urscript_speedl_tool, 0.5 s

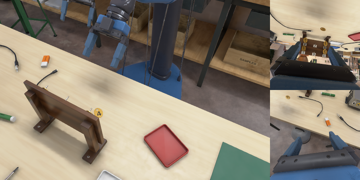R -236 461 760, -22 70 -67, -97 -24 7, 94. L -107 430 499, -38 64 -66, 87 0 -50, 94. Base. Camera 574, 0 76 65, 100 0 0

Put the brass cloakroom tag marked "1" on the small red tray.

speedl(in_tool([0.000, 0.000, 0.000, 0.00, 0.00, 0.00]), a=5) # right
rq_move(0) # right
speedl(in_tool([0.000, 0.000, 0.000, 0.00, 0.00, 0.00]), a=5) # left
rq_move(0) # left
set_base([0.001, 0.000, 0.000])
